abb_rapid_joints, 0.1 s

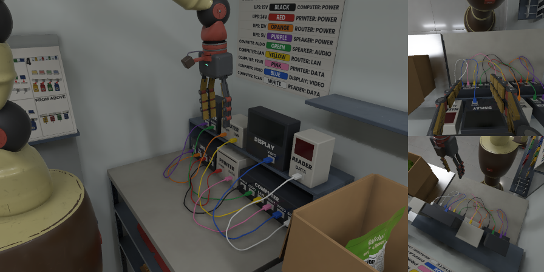R joints 11 4 16 102 1 54 -11, 550 -99 375, 7 0 -100, 1 100 0, 75. Torso joints 396. Base. Camera 85 -756 660, 50 77 -40, 84 -54 0
MoveAbsJ [11.4,4.2,16.0,101.5,1.1,54.3,-11.4], vmax, fine, tool0;
g_MoveTo 74.6;
Set_torso [395.5];
Set_base [0.0,0.0,0.0];

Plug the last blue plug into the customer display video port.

Stop;
